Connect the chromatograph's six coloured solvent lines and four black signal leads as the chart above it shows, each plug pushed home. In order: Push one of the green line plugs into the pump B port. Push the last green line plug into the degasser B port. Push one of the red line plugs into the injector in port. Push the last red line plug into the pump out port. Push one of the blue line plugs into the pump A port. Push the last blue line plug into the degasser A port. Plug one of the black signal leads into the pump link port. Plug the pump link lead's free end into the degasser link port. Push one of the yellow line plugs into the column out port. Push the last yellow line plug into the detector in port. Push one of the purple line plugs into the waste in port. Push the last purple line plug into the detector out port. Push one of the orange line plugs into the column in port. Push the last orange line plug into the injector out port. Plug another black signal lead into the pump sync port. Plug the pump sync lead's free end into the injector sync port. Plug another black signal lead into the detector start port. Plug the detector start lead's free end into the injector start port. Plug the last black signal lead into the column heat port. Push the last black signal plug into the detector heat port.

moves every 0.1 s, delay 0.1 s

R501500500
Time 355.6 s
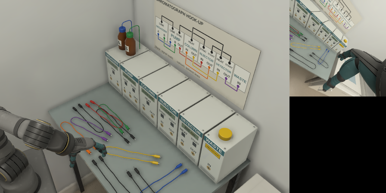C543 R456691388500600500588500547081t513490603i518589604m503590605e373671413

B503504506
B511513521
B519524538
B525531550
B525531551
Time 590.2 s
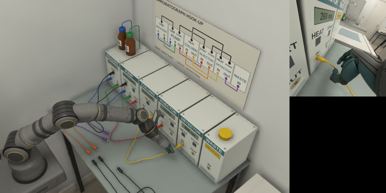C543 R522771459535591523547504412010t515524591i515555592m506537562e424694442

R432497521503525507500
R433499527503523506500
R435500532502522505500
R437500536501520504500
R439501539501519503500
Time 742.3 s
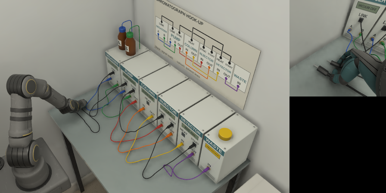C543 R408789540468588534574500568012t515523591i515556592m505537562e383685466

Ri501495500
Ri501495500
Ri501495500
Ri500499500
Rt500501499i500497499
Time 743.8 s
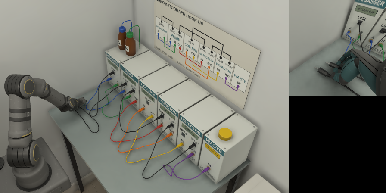C543 R408785540468588534573500568003t515527590i515548592m506537555e382682462

R501487500e499494491
Re500497495
hold
hold
hold
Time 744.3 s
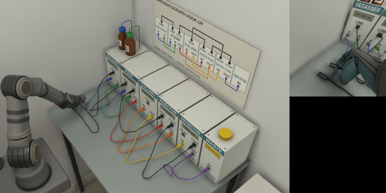C543 R408781540468588534574500568004t515526591i516548592m506537555e382680460

R501495499499501500500t501505498m500500501
R502488499498503500500t501507497i501494496m500501500
R506478499496506500500i501493496m500500499
R511469499494510500500t501508497
R522460498493514498500m500500498
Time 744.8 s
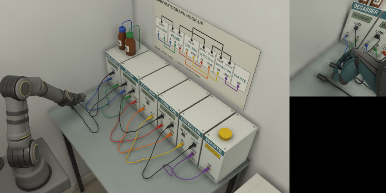C543 R409776540469589533577503564003t515527590i515547592m506537554e383678456

R532453495492518497500
R540450492492521495500
R545451488493523494500
R549455484493524493500
R552460480492525492500t501509496i502491496
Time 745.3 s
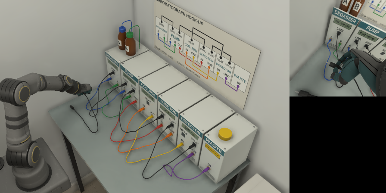C543 R424758537483594530591503541003t515527590i515547592m506538553e385675446

R555466476492526492500t501511495i502490495
R556473472491528492500t501512494i502489493
R556480468491529492500t501513493i501488492
R556486465491530493500t502515492i502487491
R555492462492530493500
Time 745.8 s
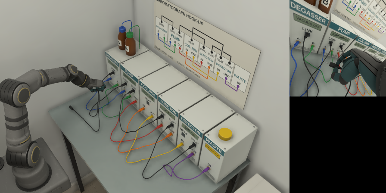C543 R445748527503597522600496506002t514528590i516547592m506538553e386675446

R555497459493531493500i502487492
R553503457494531493500t502514493
R552508457495530493500
R551515458497530494500e511513527
R552520462499530495500t502510495i502490495
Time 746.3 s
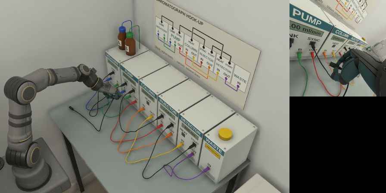C543 R466749511518598511594487467002t515528590i515547592m506538553e390678453

R554523472505531495500t501507497i501494497
R556524484511531495500t501508496i501492496
R553521497517531494500t501510496i502491495
R547517506521530492500t501511495i502489494
R537512510521527491500t501512494i502488493e525527520
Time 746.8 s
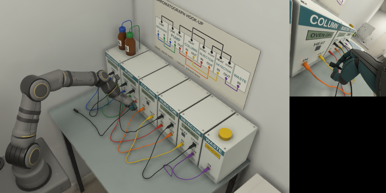C543 R487757506528595515571489431003t515528590i517547592m506538553e399688466

R528508511519524491500t502514493i502487491e522522513
R520505510515518493500i500486491e518516507
R513503508510512495500e513510504
R508501504i502487492
Rt501513494i502489493
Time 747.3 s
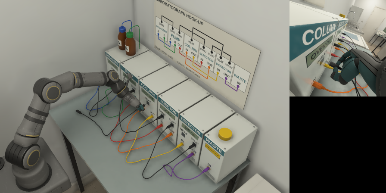C543 R495760510541588524552499415002t515528590i516547592m506538553e405694470

Rt501508496i501492496
Rt501507497i501494497
Ri501494497
hold
hold
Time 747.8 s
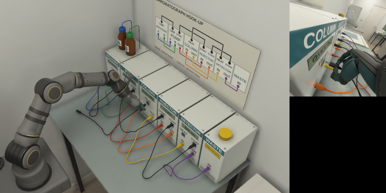C543 R496760510541588524552499414003t515528590i516548593m506538553e406694470

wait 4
R499500500500498502500
R499501501499497504500
R499501501499497505500
R500500501
R502500501
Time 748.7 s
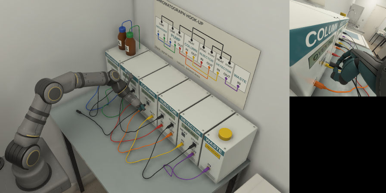C543 R495760510537590524554500416003t515528590i516548593m506538553e407694469

R503499502
R504500502
R504500502
hold
R503499501
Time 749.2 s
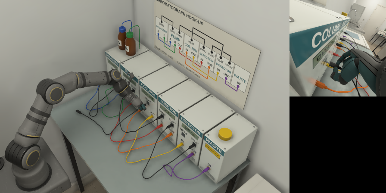C543 R496760511536590524554501416003t515528590i516548593m506538553e408695470

hold
hold
R501500500
hold
hold
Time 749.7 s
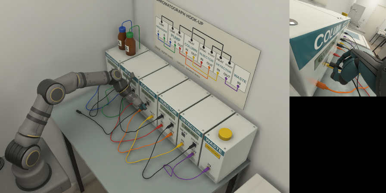C543 R497760511537590524554501416003t515528590i516548593m506538553e408696470

R500500500502498496500t501508497i501492495
R500500500504497493500t501510496i501490494
R500499501505497492500
R500499501505498493500
R501499501
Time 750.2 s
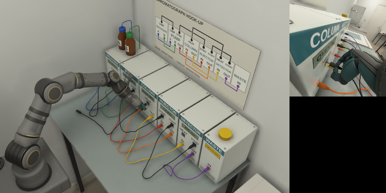C543 R497760512542586529557500418002t515528590i515547592m506538553e406694470

R502500501
R503499502
R504500503t502511495i502489494
R505500504t502513493i503487492
R505500505t502515492i502486490
